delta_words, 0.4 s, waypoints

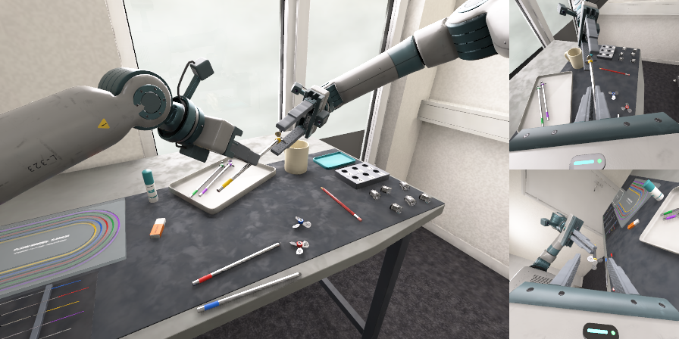R 53 209 560, -63 21 -74, -13 92 37, 66. L -15 221 482, 54 61 59, 75 -3 -66, 7. Camera 409, -1 46 89, 100 3 0

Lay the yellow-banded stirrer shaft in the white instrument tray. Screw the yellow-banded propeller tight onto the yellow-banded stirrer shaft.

R right 19 up 6 away 22 L left 11 down 6 near 5 ccw 1 close 7
